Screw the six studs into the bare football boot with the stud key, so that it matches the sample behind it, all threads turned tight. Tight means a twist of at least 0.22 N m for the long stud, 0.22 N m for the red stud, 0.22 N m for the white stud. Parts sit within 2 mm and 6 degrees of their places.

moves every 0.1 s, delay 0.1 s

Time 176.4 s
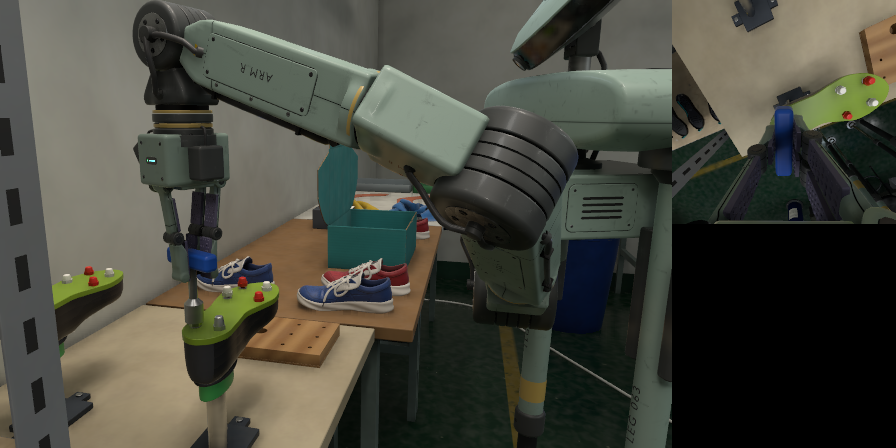C511 R457540393500600500553500585017e534511358

R500500500500442500500e501499500
R500500500500443500500e499502499
R500500500500443500500e500500500
R500500500500443500500e501499500
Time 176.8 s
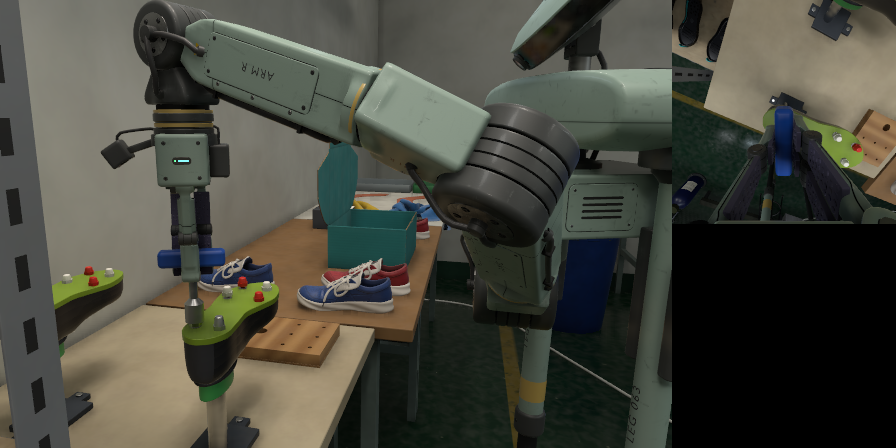C511 R458539393500600500472500596017e534511358

R500499500500442500500e499502499
R500499500500444500500e500500500
R500500500500443500500e501499501
R500500500500443500500e502497501
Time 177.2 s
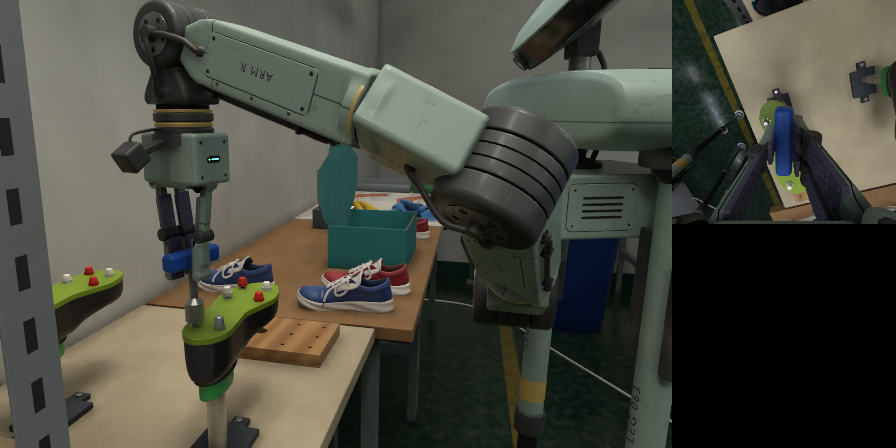C511 R458539393500600500410500544017e534511358

R500500500500447500500e499502499
R500502500500466500500e498506497
R500505500
R500504500500498500500
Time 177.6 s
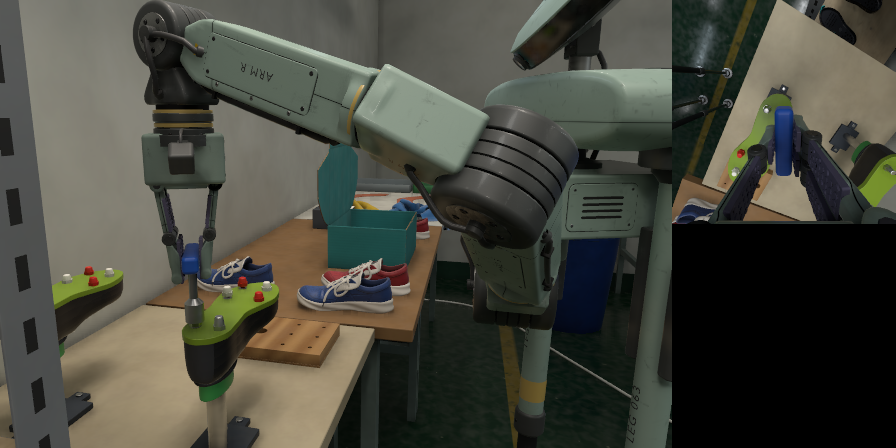C511 R458540393500600500403500475017e534511358

hold
R500500500
hold
R500500500500504500500
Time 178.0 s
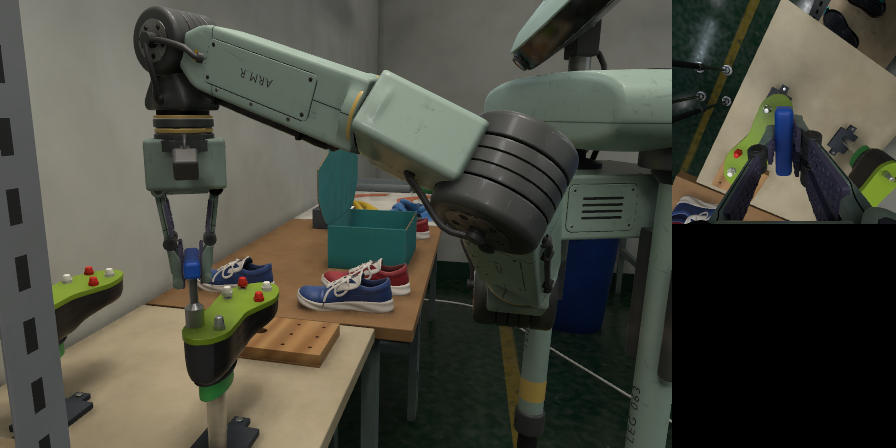C511 R458541393500600500404500473017e534512357

R500500500500522500500
R500500500500542500500
R500500500500551500500
R500500500500554500500
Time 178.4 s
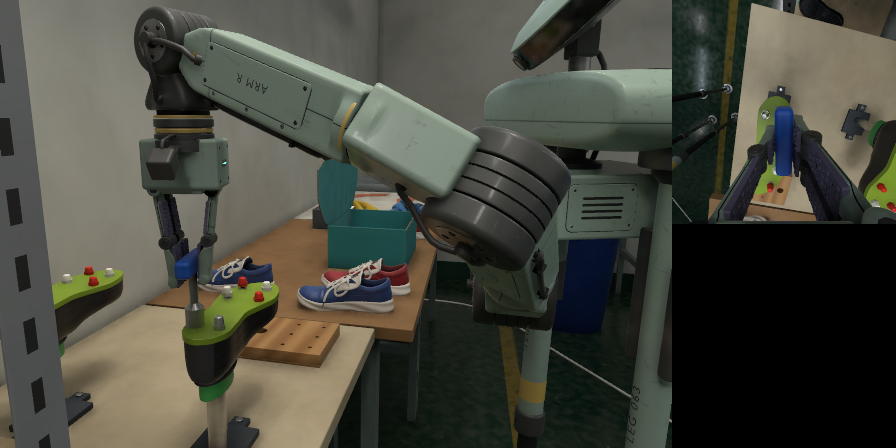C511 R458541393500600500401500514017e532515356

R500500500501554500500e494510497
R500501500501554500500e500501499
R500501500500554500500e500500500
R500500500500555500500e499501500
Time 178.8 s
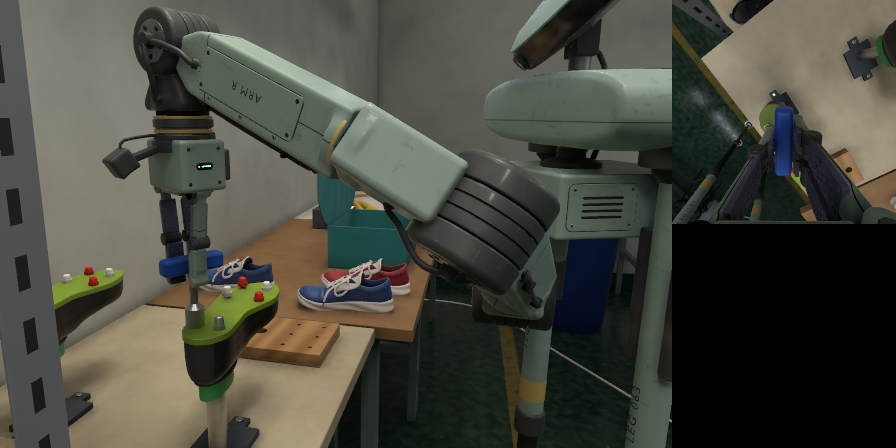C511 R458541393500600500440500580017e529520355

R500500500500555500500e498502500
R500500500500554500500e501499500
R500500500500553500500e501499500
R500500500500554500500e501499500
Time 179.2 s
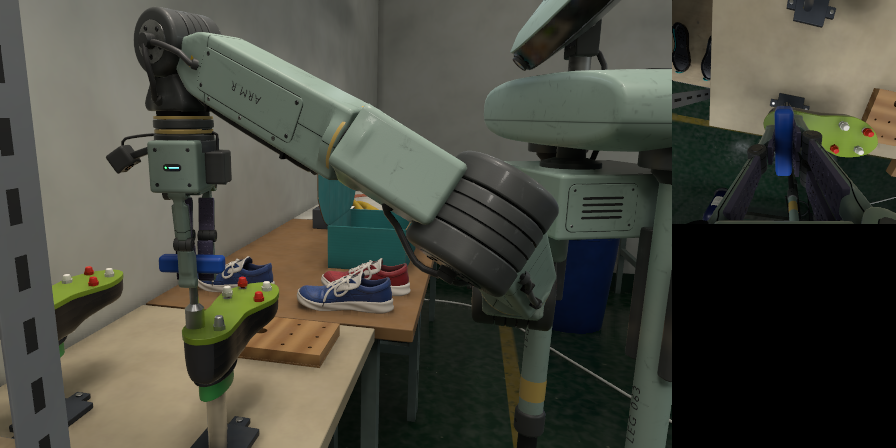C511 R458541393500600500516500599017e529520355

R500500500500553500500e499502500
R500500500500555500500e500501500
R500500500500554500500e501498500
R500500500500554500500e500500500
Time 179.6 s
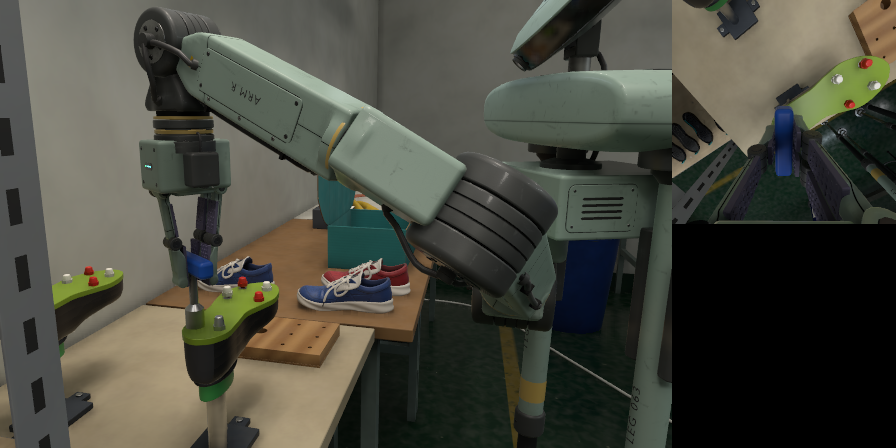C511 R458541393500600500581500558017e529520355

R500500500500554500500e501499500
R500500500500555500500e498502500
R500500500500555500500e500499500
R500500500500555500500e500500500
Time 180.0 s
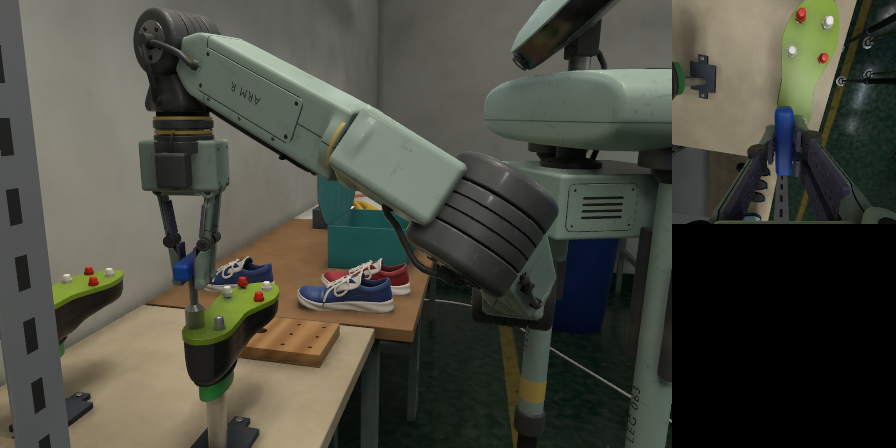C511 R458541393500600500598500482017e529520354

R500500500500554500500e501499500
R500500500500554500500e501498501
R500500500500554500500e500500500
R500500500500553500500e499501500
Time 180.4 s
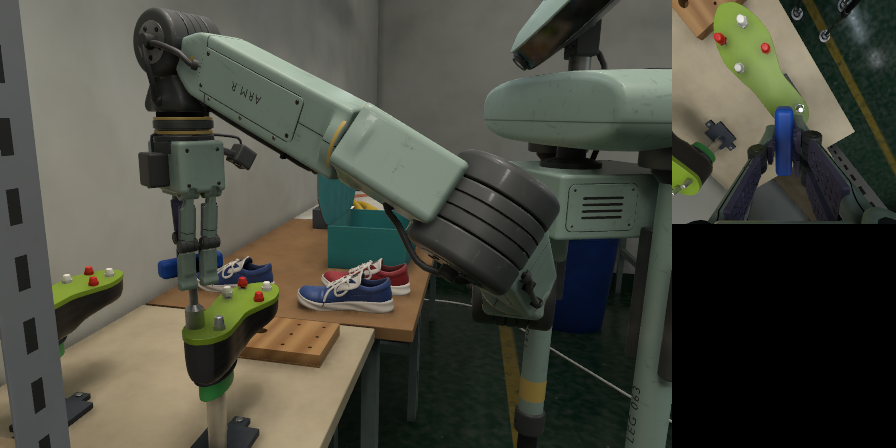C511 R458541393500600500557500418017e529520355

R500500501500540500500e501499500
R500500501500523500500
R500500500500511500500
hold
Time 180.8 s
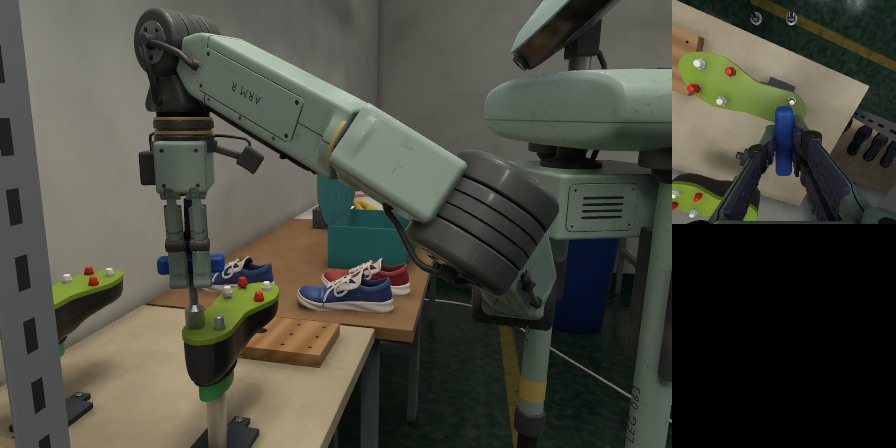C511 R458541393500600500511500401017e529520355

hold
R500497500500495500500
R500495500500487500500e505490503
R500495500500471500500e509484505
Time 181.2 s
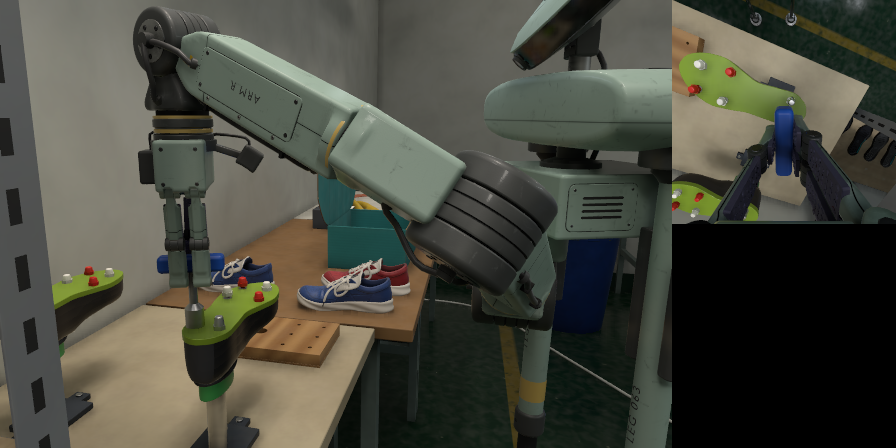C511 R458541393500600500514500401017e529520355

R500497500500455501500e512481506
R500499500500447501500
R500500500500445500500e509486505
R500500500501445500500e504494502
